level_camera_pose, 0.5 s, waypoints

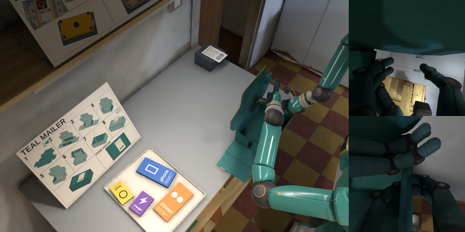R 449 1135 875, -57 79 22, 55 18 81, 6, tips 0 -6 144, 12 17 146, -12 17 146. L 433 1041 938, 24 29 93, 8 -96 28, 55, tips 0 36 145, 12 -35 147, -12 -36 147. Base. Camera 2008, -1 80 60, 100 1 0
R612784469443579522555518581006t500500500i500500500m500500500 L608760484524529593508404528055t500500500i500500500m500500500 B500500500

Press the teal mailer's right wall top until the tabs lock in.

R612784469443579521555518581000t500503498i500497499m500496499 L605749465519524595505403523059t500493499i500493500m500498499
